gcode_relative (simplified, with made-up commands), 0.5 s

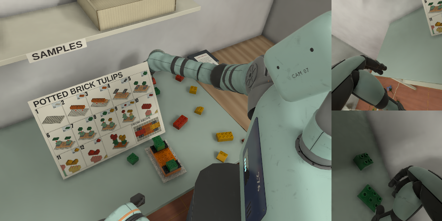R 462 -593 796, 0 0 -100, 97 -23 0, 27, tips 13 12 90, 13 67 91, 5 36 62. L 386 122 1014, 0 0 -100, -100 0 0, 81, tips 13 10 103, 18 -89 104, 3 -90 105. Base. Camera 226 253 1630, 7 -66 -75, -99 -16 4

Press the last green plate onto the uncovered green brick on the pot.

T1 G91 G1 X0.0 Y0.2 Z-16.8 A0.0 B0.1 C-1.0 S27.0
